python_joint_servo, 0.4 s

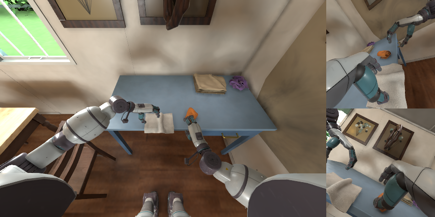R joints -8 51 -40 132 -60 -46 95, 440 -151 919, 70 16 -70, 70 6 71, 59, tips 21 18 153, 30 97 155, 5 98 155. L joints 28 47 -42 115 71 -52 -24, 510 85 905, 2 -21 -98, -41 89 -20, 78, tips 21 -9 153, 30 -107 155, 6 -108 155. Torso joints 571. Base. Head 0 52. Camera 98 0 1543, 61 0 -79, 0 -100 0
right.servo_j([-0.137, 0.886, -0.707, 2.299, -1.052, -0.799, 1.650])
right.gripper.move(0.059)
right.move_thumb(0.021, 0.018, 0.153)
right.move_index(0.030, 0.097, 0.155)
right.move_middle(0.005, 0.098, 0.155)
left.servo_j([0.490, 0.820, -0.733, 2.008, 1.236, -0.906, -0.414])
left.gripper.move(0.078)
left.move_thumb(0.021, -0.009, 0.153)
left.move_index(0.030, -0.107, 0.155)
left.move_middle(0.006, -0.108, 0.155)
torso.move(0.571)
base.move(0.000, 0.000, 0.000)
head.move(0.001, 0.909)

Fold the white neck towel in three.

right.servo_j([-0.154, 0.810, -0.725, 2.249, -1.190, -0.780, 1.706])
right.move_middle(0.006, 0.098, 0.155)
left.servo_j([0.244, 0.860, -0.598, 2.131, 0.937, -0.701, -0.086])
left.gripper.move(0.073)
left.move_thumb(0.021, -0.012, 0.153)
left.move_index(0.030, -0.105, 0.155)
left.move_middle(0.006, -0.105, 0.155)
head.move(0.003, 0.909)
